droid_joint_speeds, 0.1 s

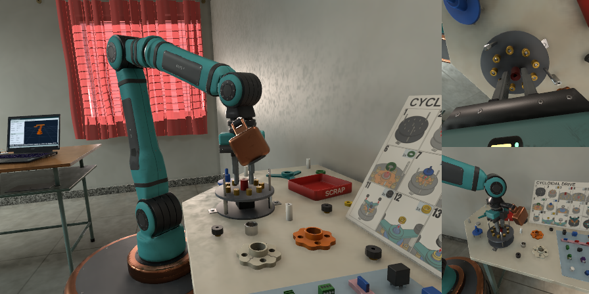R joints 34 -15 127 0 68 54, 410 -232 78, 0 0 -100, 100 4 0, 26. Camera 491 -923 282, -19 97 -17, 98 18 -6

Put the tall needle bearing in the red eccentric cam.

[0.09, 0.04, -0.18, 0.00, 0.16, -0.09, 0.58]
